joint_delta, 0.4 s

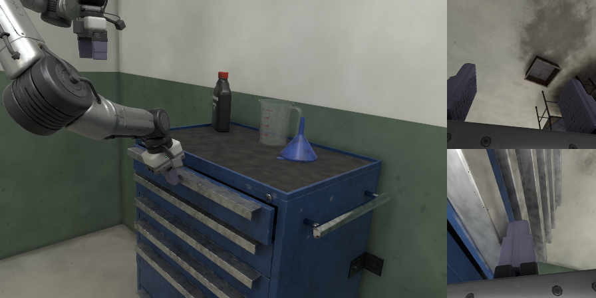R joints 12 38 -41 90 -156 59 -52, 466 -299 62, 37 0 -93, -93 1 -37, 0. L joints 74 19 -85 118 77 -97 97, 379 2 377, 0 0 -100, 0 -100 0, 94. Torso joints 609. Camera -37 -1050 402, 65 71 -27, 75 -66 6

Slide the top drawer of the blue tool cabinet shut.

R524487496468510493484500
